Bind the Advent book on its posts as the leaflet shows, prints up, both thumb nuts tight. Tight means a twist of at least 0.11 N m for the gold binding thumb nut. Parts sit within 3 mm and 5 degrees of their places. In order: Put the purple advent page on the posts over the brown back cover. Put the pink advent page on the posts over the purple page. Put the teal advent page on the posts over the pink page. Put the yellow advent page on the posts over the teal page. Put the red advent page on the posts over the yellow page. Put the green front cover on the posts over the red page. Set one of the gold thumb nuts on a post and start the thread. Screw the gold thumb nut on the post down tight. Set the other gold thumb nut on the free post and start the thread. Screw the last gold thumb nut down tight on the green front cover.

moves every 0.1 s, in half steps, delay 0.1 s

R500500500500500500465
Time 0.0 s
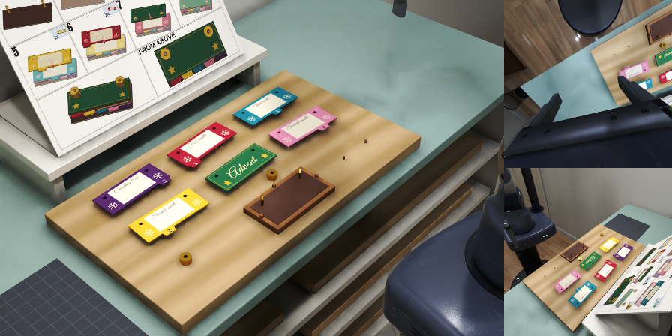C540 R571650530500600499417499444110e588563453

R491504492500506500500
R476510479502516499500
R455520462503530500500
R439528449501540502500
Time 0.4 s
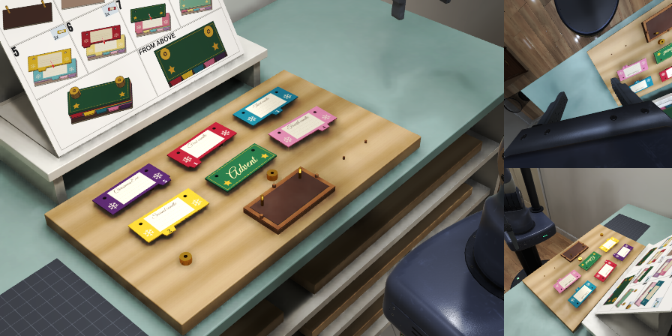C540 R567652527500600500413500451081e587563452

R430532440500546500500
R425534437500550500500
R422534437500552503500
R422536437500552503500
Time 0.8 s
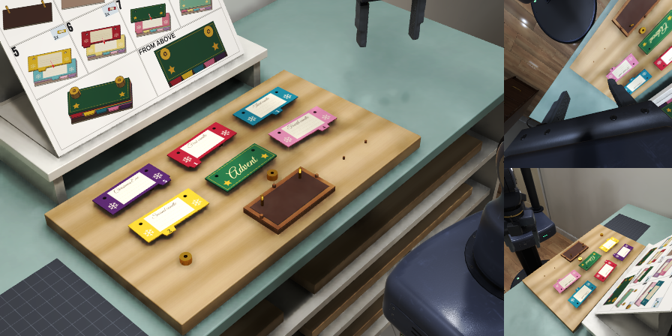C540 R552659514501600500401501485075e585562447

R424536435500550503500
R424534435500550503500
R425536437500550503500
R427540440498548501500
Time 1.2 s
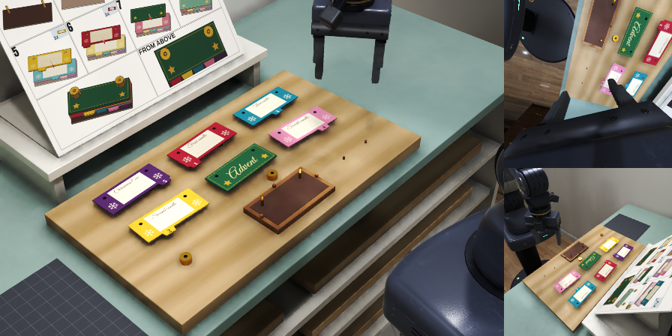C540 R535667500500600500403500522075e581562445

R430544443498546501500
R435548447500542503500
R442552452500540503500
R447556455498536501500
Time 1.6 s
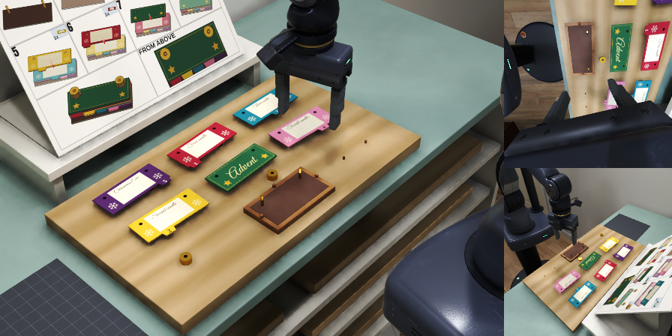C540 R521677488500600500415500553075e573564447

R456550463498530501500
R467538475500522503500
R483522485501512502500
hold
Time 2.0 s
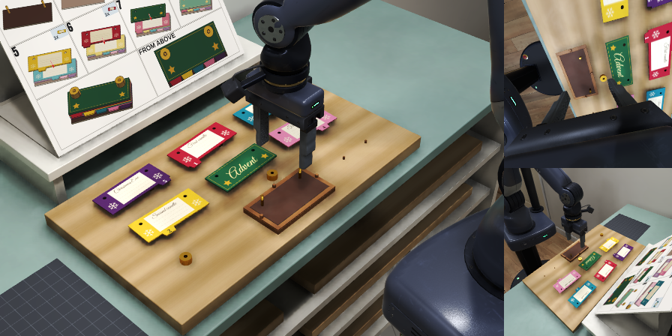C540 R512687481500600500428500569075e563567450

hold
R501498502498500501500
hold
hold
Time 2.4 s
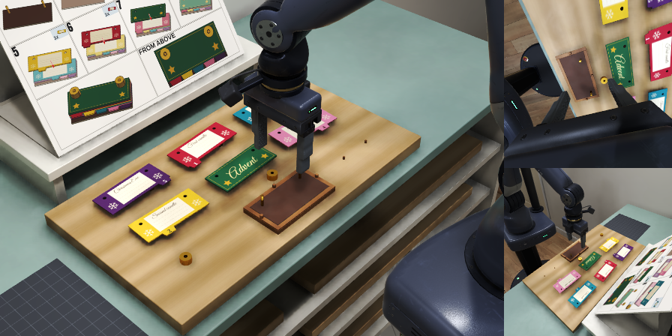C540 R512687480500600500428500570075e562568450

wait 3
R504498499
hold
hold
R498500501500500500489
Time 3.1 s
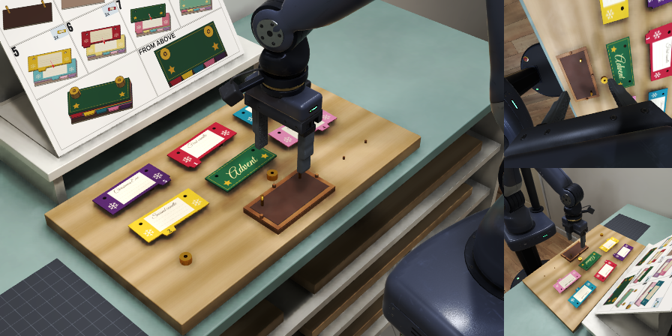C540 R512687480500600500428500570075e562568450

R484502502
R464504503
R439508507
R422510511500498500500
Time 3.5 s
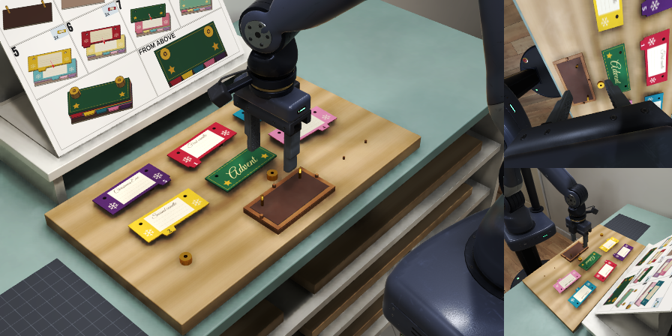C540 R504688481500600500428500570064e556570451

R412510511
R409510510501498502500
R407512512
R409512510
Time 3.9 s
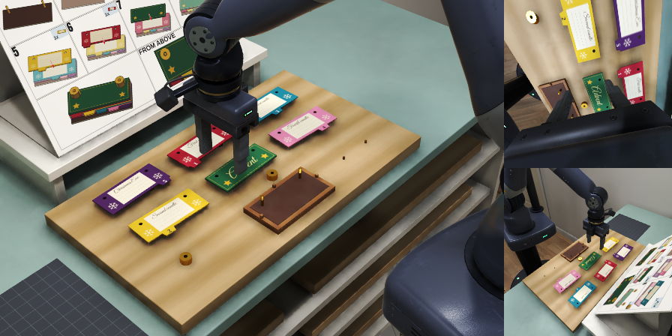C540 R487690483500600500427500568064e546576454

R409512510500498500500
R409512510
R416514510500498503500
R428516508
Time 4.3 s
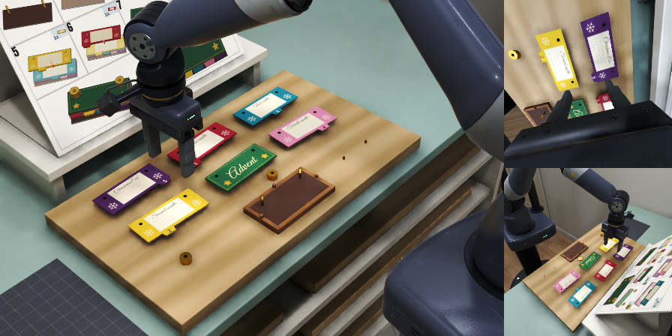C540 R464694485500600500426500567064e530590457

R445516508
R464514506
R484506502
hold
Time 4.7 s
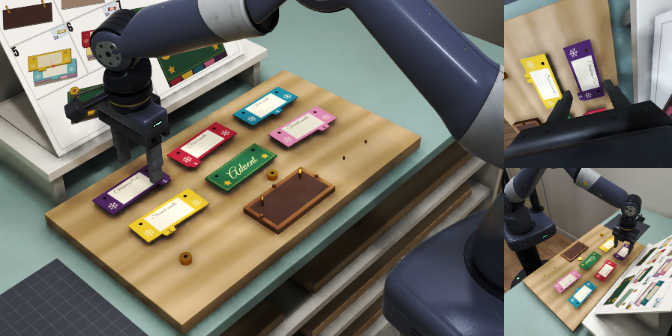C540 R456697487500600500426500567064e525597459

R502498499
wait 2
R502510499
R499524498
R499530498
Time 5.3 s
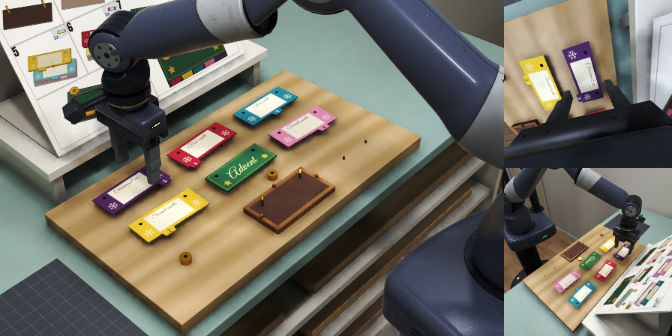C540 R455699486500600500426500567064e523599459

R502524499
R502514499
R502508499
hold
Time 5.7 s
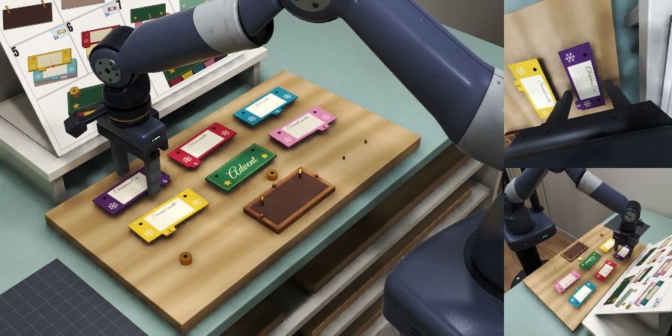C540 R455704486500600500426500567064e522601459

hold
R503498500500500500480
hold
hold
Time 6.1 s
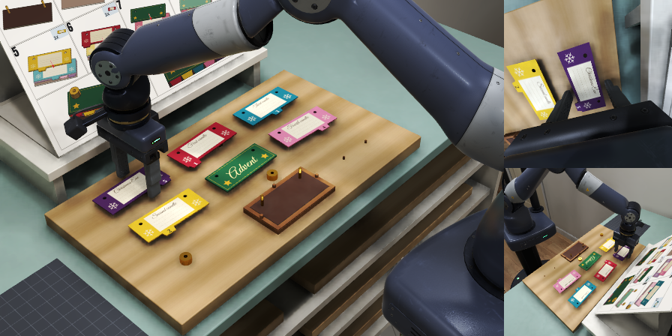C540 R455704486500600500426500567060e522601459

hold
hold
hold
R504478499500500500493
R512460499
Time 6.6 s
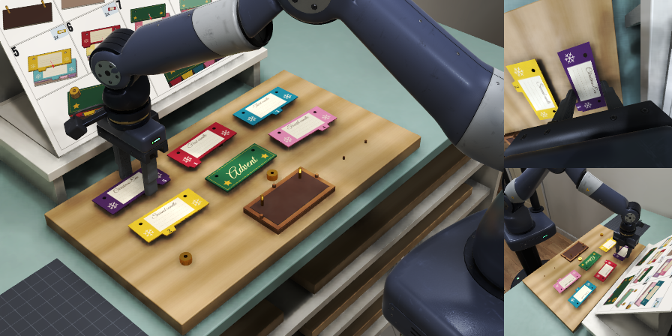C540 R455704486500600500426500567049e522601460

R535454496
R562460492
R584474490500500500504
R595490489500502500500
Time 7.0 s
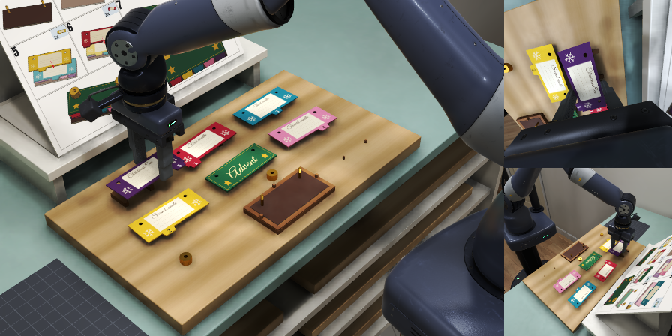C540 R464695485499600500426500567049e528592458

R598498489
R598498489499502498500
R601498489
R601498489500502500500
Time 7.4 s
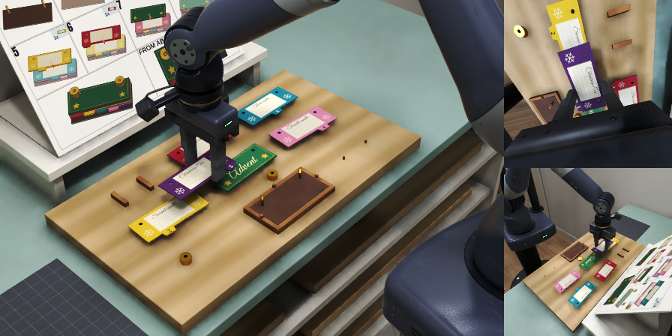C540 R487695483500600500427500568049e543579456

R600498488
R598500489
R591504490500502497500
R581506490
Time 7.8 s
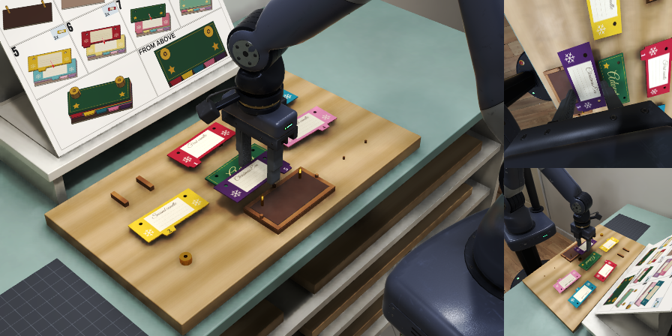C540 R506695481499600500428499569049e552573454

R561508493
R542510495500500500500
R522508498
hold
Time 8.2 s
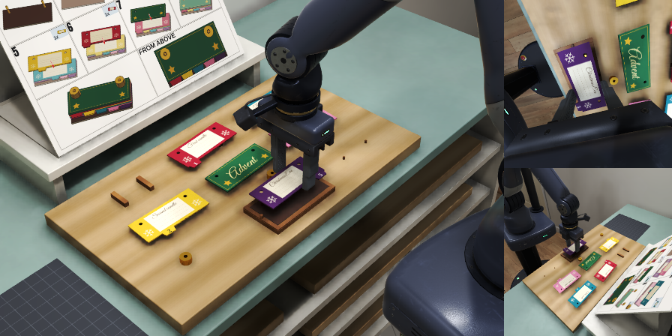C540 R517697479500600500428500570049e558570453

hold
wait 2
R502502499500502500500
R502504499
R502504499
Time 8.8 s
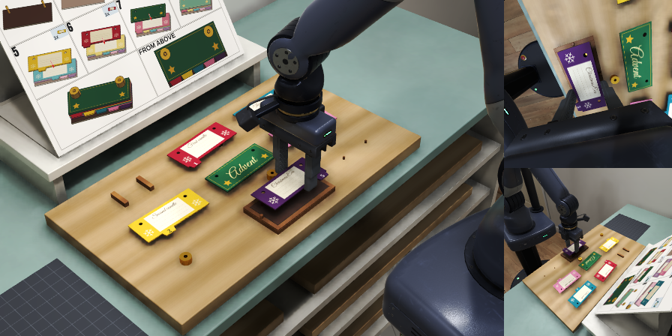C540 R517698479500600500429500570049e558570453

R503506500
R503508500
R503508500
R502514499
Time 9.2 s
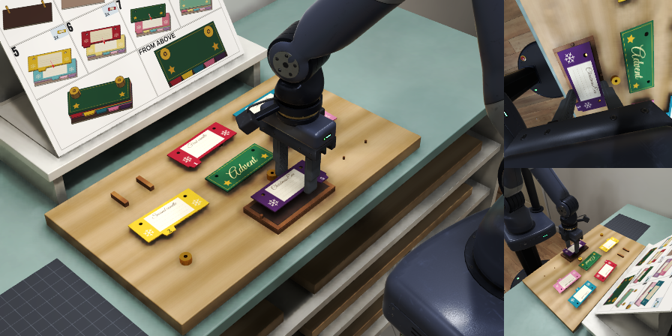C540 R517699479500600501429499570049e557570453

R502520499
R503522500
R503520500
R502512499500500500504
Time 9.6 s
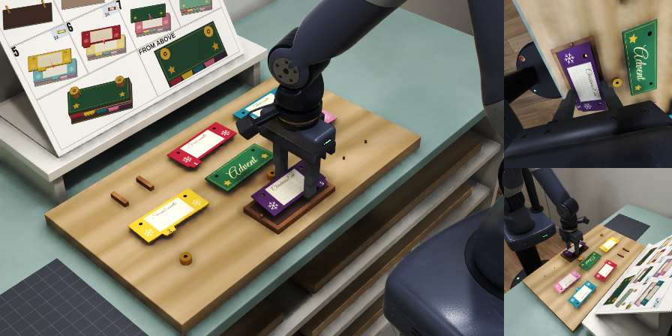C540 R517702479500600500429500570047e555572455

R500504500500500500507
R502502499498500501490
hold
R503500500501500502490
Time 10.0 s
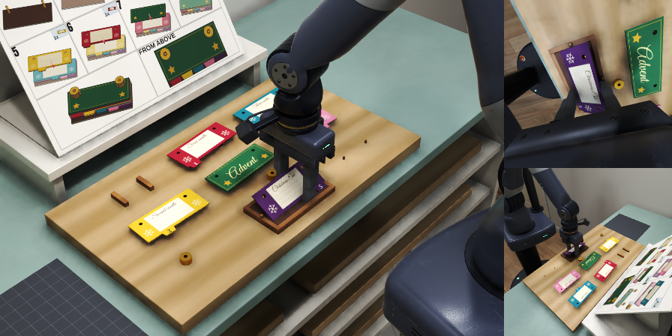C540 R517703479500600500429500570044e554572456

R501500502501500502509
hold
hold
hold
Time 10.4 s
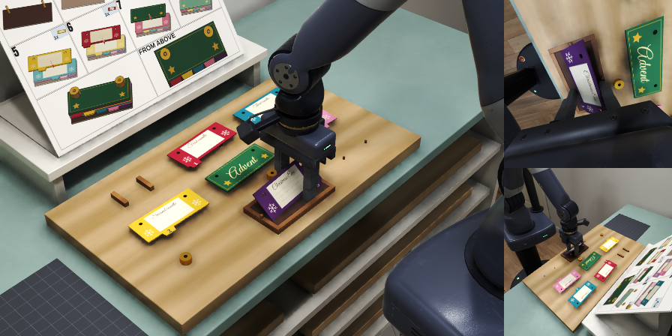C540 R517703479500600500429500570044e554572456

hold
hold
hold
R501498502500502500500
hold
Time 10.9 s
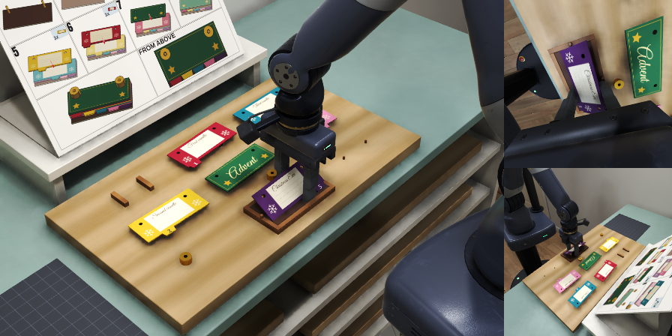C540 R517703479500600500429500570044e554572456

R501500502500504500500
hold
hold
R500498500500500500510
hold
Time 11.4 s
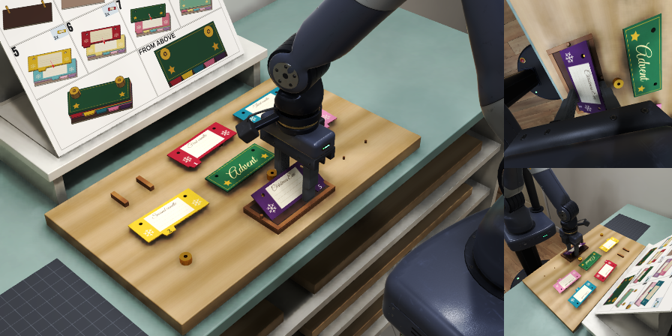C540 R517703480500600500431500572044e554572456

hold
hold
R503500500
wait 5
R502482499
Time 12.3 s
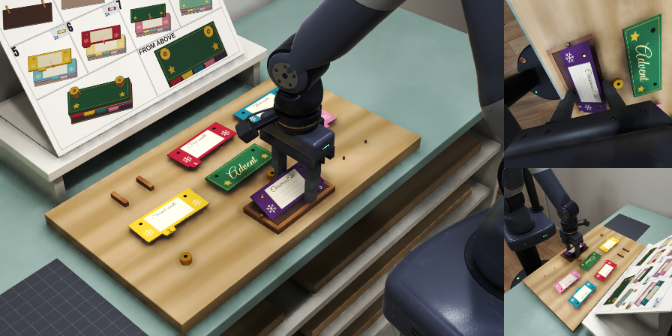C540 R517703480500600500431500572054e554572456

R502466499
R505460496
R508468494
R509486493
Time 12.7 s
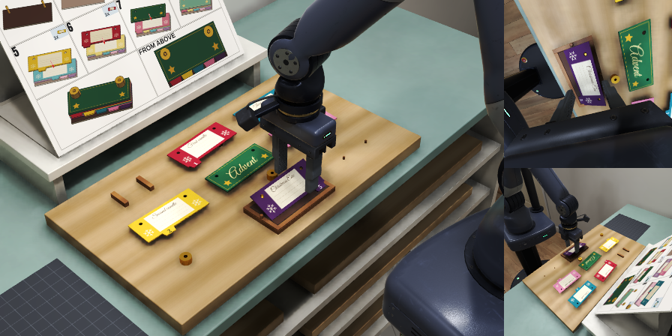C540 R518697479500600500431500572054e558570453

R506504495
R503510498
R502508499
R503508500
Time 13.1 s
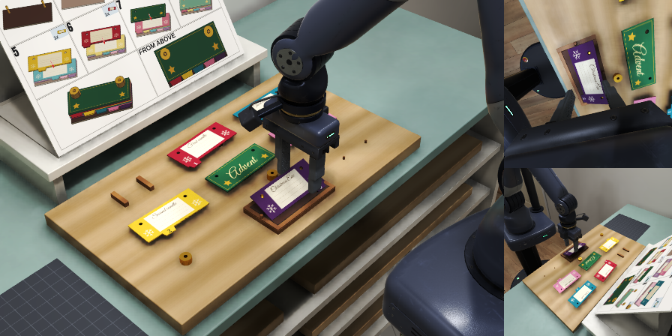C540 R518697478500600500430500572054e559569452

R503508500
R503506500
R500504500
R502504499
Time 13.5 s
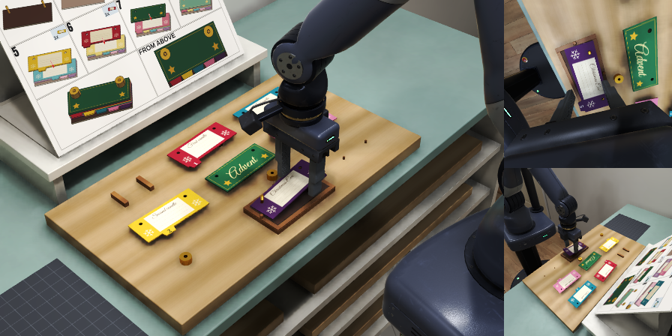C540 R518699478500600500431500572054e558570453

hold
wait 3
R501502502
hold
hold
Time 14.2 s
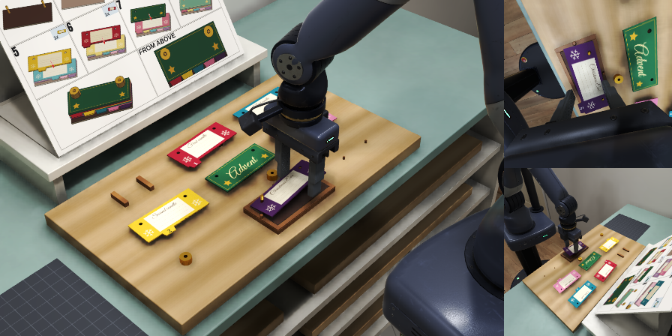C540 R518699478500600500431500572054e558570453

R500504503
hold
hold
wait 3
R501502502
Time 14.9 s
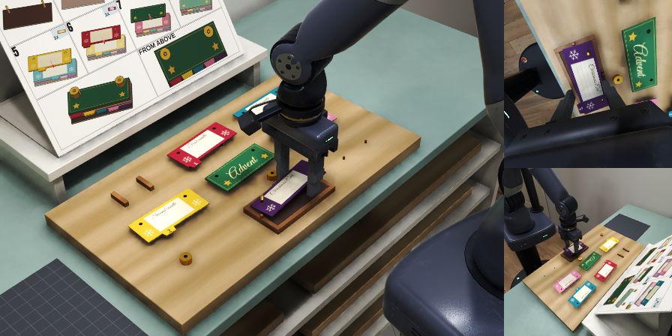C540 R518699479500600500430500572054e558570453

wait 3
R501502502500500500496
R500500503500500500492
hold
hold
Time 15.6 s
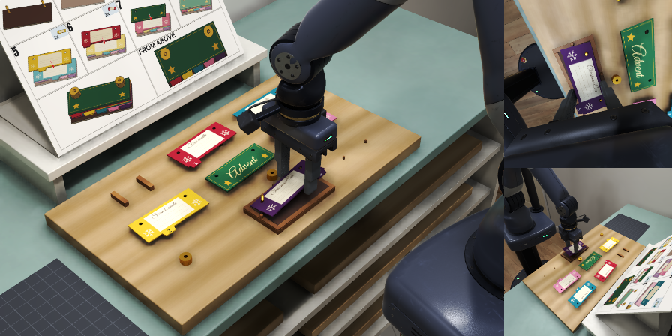C540 R518699479500600500430499572046e558570453

R501500502
R500500503
hold
hold
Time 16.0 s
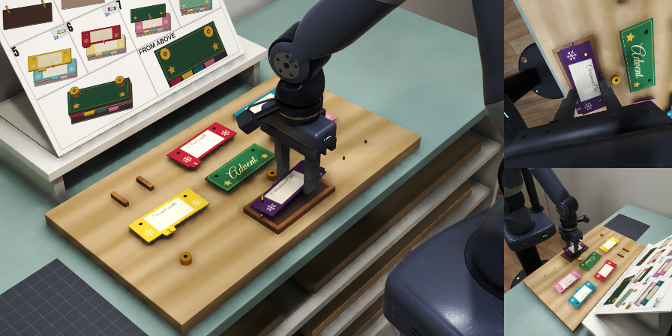C540 R517699479500600500430500572046e558570454

R500500500
R498500501
hold
hold
hold
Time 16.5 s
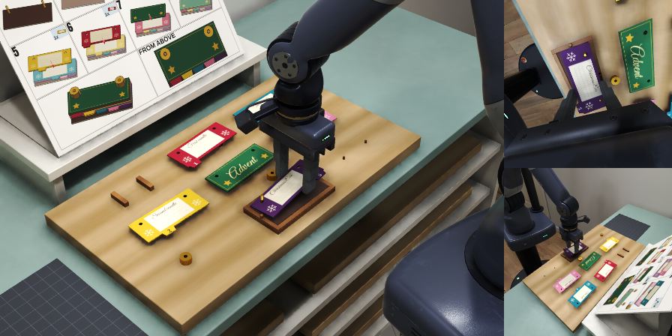C540 R517699480500600500430500572046e557570454

hold
R503500500
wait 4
R505500496500500500506
hold
R505500496
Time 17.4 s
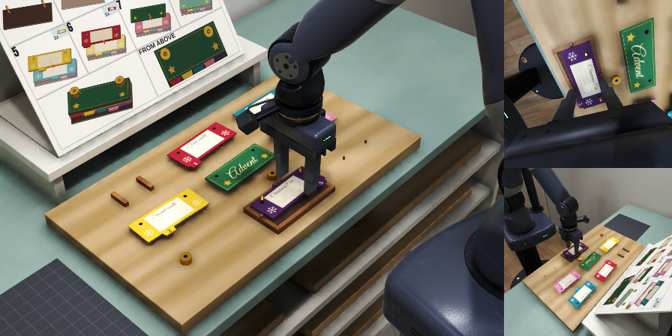C540 R518699479500600500430500572052e557570454

R504502499
R503504500
R501504502
R500502500
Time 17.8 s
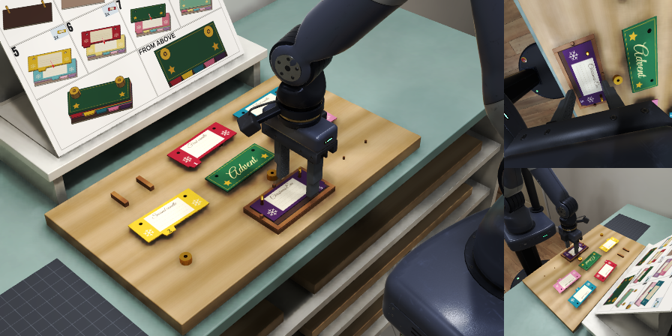C540 R518700479500600500430500572052e557570454

hold
R502500499
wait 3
R502480509500500500512
R503464523
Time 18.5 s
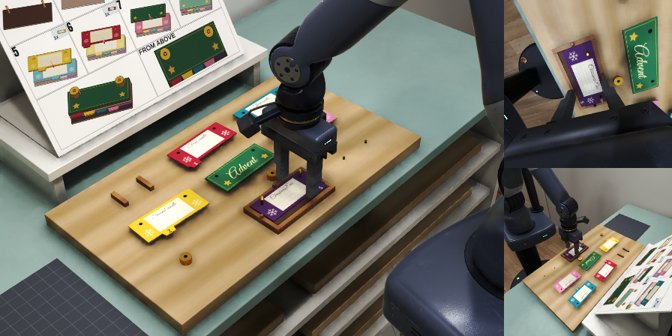C540 R518700479500600500430500572052e557571454

R506472556500502500500
R508490588500504500500
R507498606500504500500
R510500609500504500500
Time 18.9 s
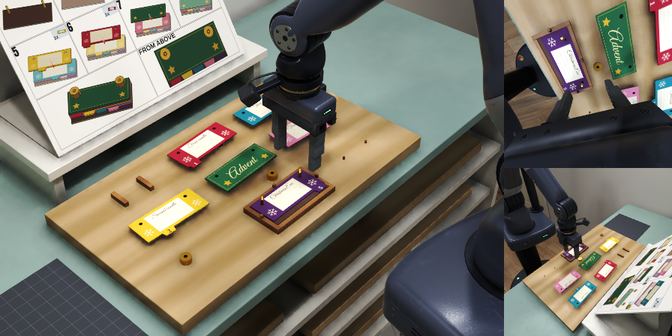C540 R518695493500600500432500573064e560570457

R509502605502504499500
R507506596502504499500
R505510575
R506510549
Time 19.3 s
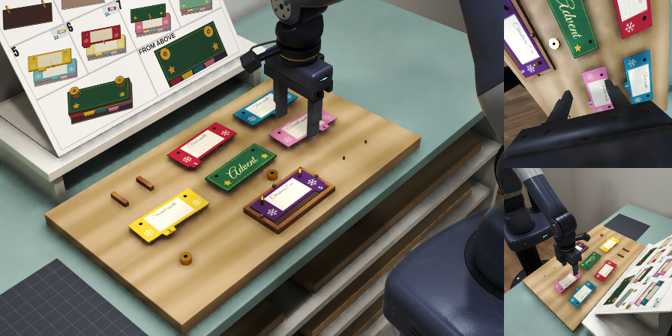C540 R520697516500600500434501575064e558577472

R503506523
hold
hold
hold
hold
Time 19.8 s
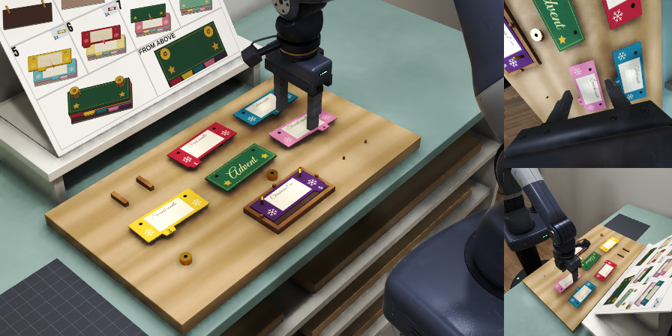C540 R520697520500600500434500575064e557579474

hold
R502512499
R502524499
R502528499
R502524499
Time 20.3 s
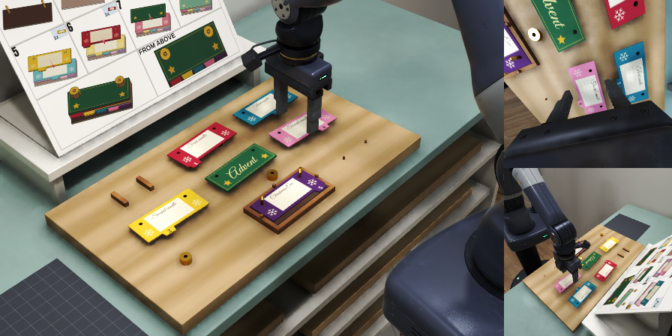C540 R520700519500600500434500575064e556580475

R502516499
R502508499
hold
hold
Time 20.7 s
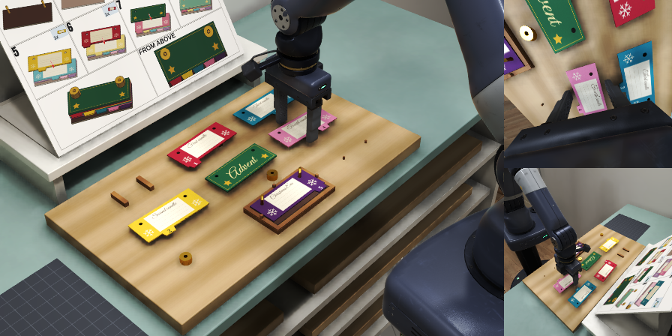C540 R520704519500600500434500575064e555582476

R502498499500500500480
hold
hold
hold
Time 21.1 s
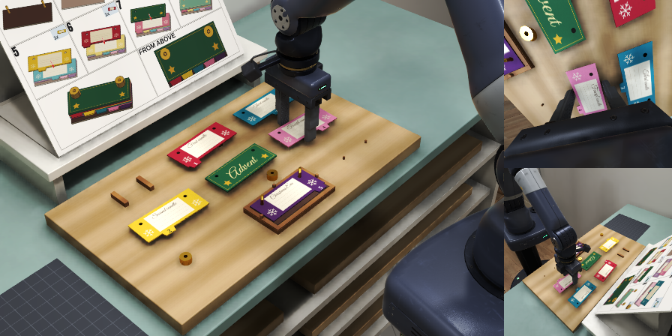C540 R520704519500600500434500575049e555582476

hold
hold
R502478496500500500493
R500458487
R495456461500498500500
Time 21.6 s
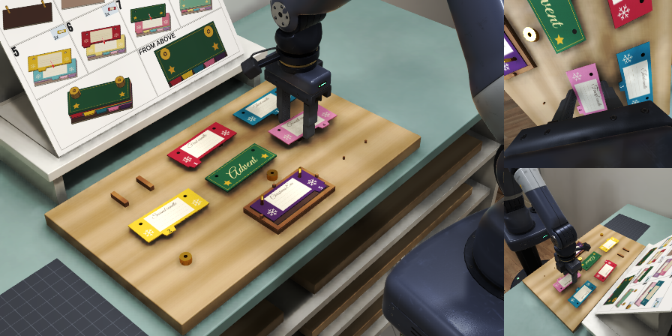C540 R519701519500600500434500575049e555581476

R487466431500496500500
R482480410500494500504
R483492401498494501500
R484498398498496501500
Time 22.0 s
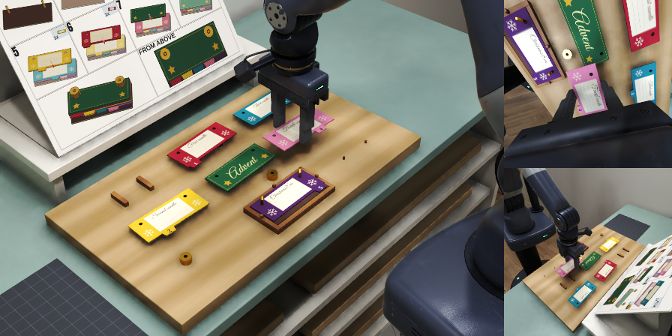C540 R517695503501600501431500573049e557574465

R482500400498496501500
R482502402498496501500
R485506413498496501500
R488508433
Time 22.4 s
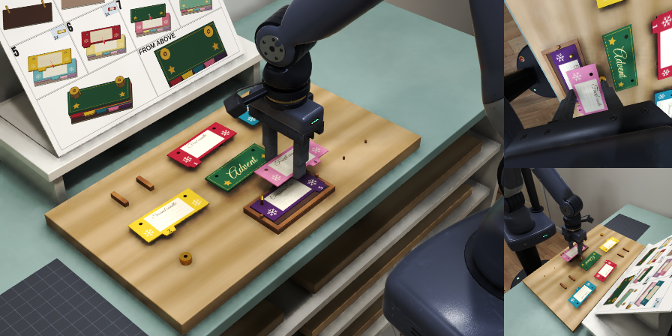C540 R512696480500600500429500570049e557570453

R494510457
R498506478
R502502493500500500500
hold
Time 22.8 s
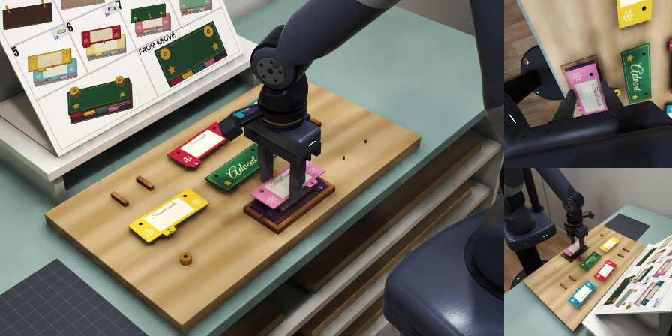C540 R511697474500600500429500570049e555570451

hold
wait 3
R500504500
R500510500
R502510499
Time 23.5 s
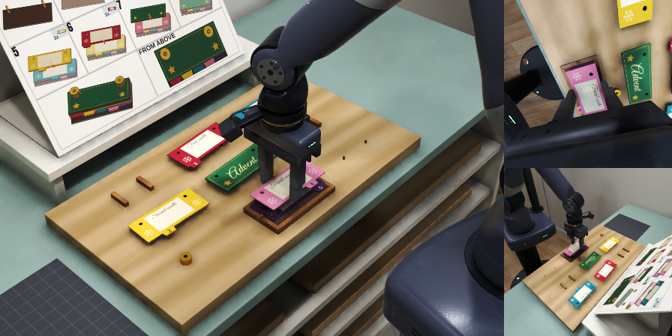C540 R511698474500600500429500570049e555571451

R503508500
R503510500
R501512502
R500514500
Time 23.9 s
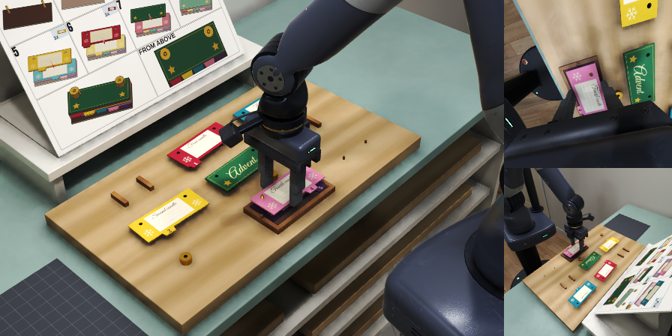C540 R511701474500600500429500570049e553572452

R500512500
R502506499
R503502500
hold
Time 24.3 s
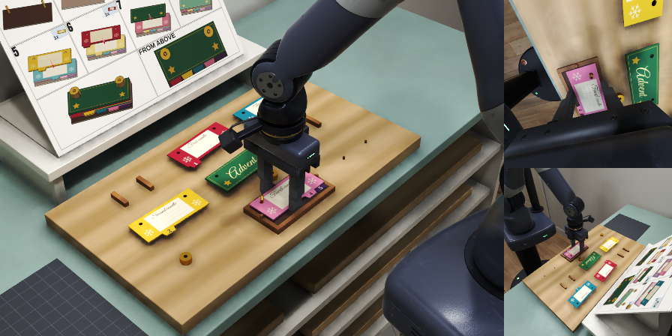C540 R511703474500600500429500570049e551573453

R503500500
hold
hold
R503500500500500500511
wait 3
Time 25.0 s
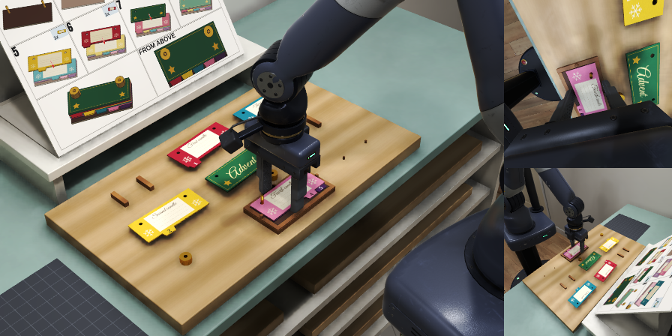C540 R511703474500600500429500570060e551573453

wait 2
R501478502500500500504
R500460510
R502460542
R504474573
